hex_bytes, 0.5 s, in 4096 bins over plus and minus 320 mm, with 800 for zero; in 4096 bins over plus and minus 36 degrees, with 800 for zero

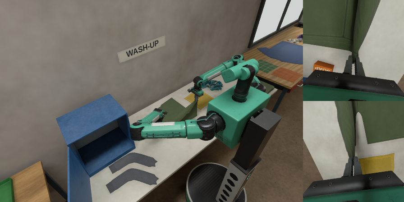R 336 1101 1252, 0 100 0, -59 0 81, 4. L -27 1205 996, 0 100 0, 58 0 -82, 8. Base. Camera 1326, -5 65 75, 100 8 0

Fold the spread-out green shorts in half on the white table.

846794805800800800FC67B68707FF800800800F4C8687C1800
